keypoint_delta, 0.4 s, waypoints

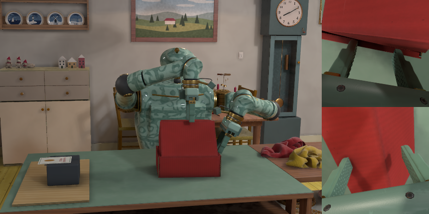R 119 337 1606, 0 99 -10, 7 -10 -99, 76. L 233 452 1584, -43 90 -3, -6 0 100, 54. Base. Camera 545, 0 18 98, 100 -1 0

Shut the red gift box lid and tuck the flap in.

R500544502499499501499500501 L499504500502500499502501499 B500500500
